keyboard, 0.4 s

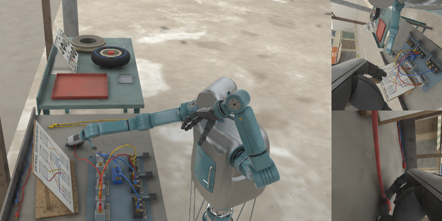R -443 1313 1852, -13 80 59, -98 0 -21, 2, tips 18 34 106, 19 59 107, 7 44 69. L 150 761 1181, -52 81 -27, 39 -6 -92, 96, tips 15 12 123, 21 -106 124, 4 -106 125. Base. Camera 2153, 3 49 87, 100 -7 0

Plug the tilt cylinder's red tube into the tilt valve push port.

R> r11 s3 k2 x2 thumb 0 1 -1 middle 0 0 -4
